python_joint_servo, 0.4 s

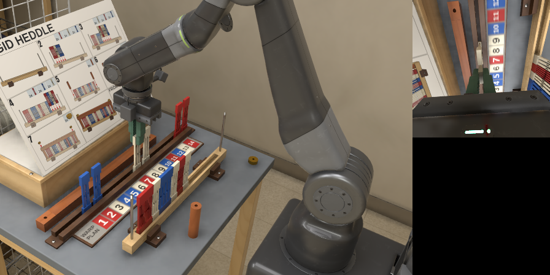R joints -6 40 88 0 53 -84, 557 -15 116, 0 0 -100, -100 1 0, 7. Torso joints 503. Base. Camera -11 744 801, 36 -73 -58, -86 -50 9
arm.servo_j([-0.102, 0.690, 1.528, -0.002, 0.925, -1.460])
arm.gripper.move(0.007)
torso.move(0.503)
base.move(0.000, 0.000, 0.000)

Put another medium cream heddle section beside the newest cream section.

arm.servo_j([-0.100, 0.671, 1.519, -0.002, 0.952, -1.461])
arm.gripper.move(0.000)
